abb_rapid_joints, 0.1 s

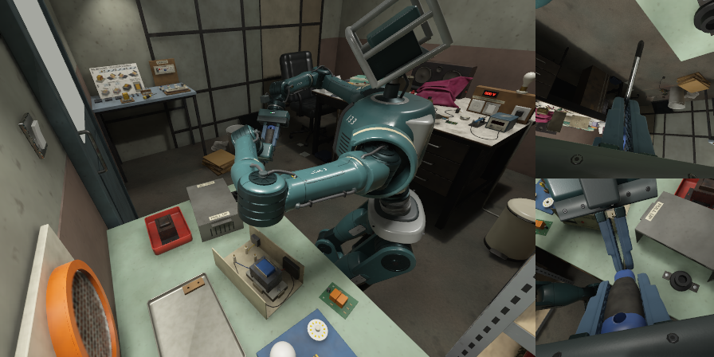R joints 104 39 -93 113 -64 52 159, 399 10 260, 0 66 -75, 100 0 0, 31. L joints 101 53 -100 118 -59 48 143, 399 61 218, 0 -70 -71, 100 0 0, 5. Torso joints 372. Base. Camera 112 789 662, 30 -77 -56, -94 -34 -3
T_ROB_R: MoveAbsJ [103.6,39.2,-92.8,112.9,-64.2,51.9,158.9], vmax, fine, tool0;
T_ROB_R: g_MoveTo 31.3;
T_ROB_L: MoveAbsJ [101.4,53.3,-99.9,117.6,-59.3,47.6,143.2], vmax, fine, tool0;
T_ROB_L: g_MoveTo 4.9;
Set_torso [372.4];
Set_base [0.0,0.0,0.0];

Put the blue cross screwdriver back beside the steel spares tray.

T_ROB_R: MoveAbsJ [103.6,39.5,-93.0,113.2,-64.9,51.3,159.4], vmax, fine, tool0;
T_ROB_R: g_MoveTo 56.3;
T_ROB_L: MoveAbsJ [101.4,53.3,-99.9,117.7,-59.2,47.7,143.2], vmax, fine, tool0;
T_ROB_L: g_MoveTo 0.0;
Set_base [0.2,-0.2,0.0];
